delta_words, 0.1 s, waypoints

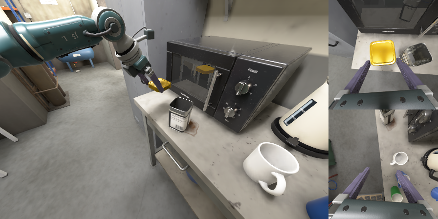R 208 74 57, -11 99 11, 90 5 43, 80. L -43 209 397, 36 86 37, 70 0 -71, 78. Camera 1218, 0 64 76, 100 0 0

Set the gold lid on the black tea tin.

R right 0 L right 5 up 5 near 17 ccw 1 close 8
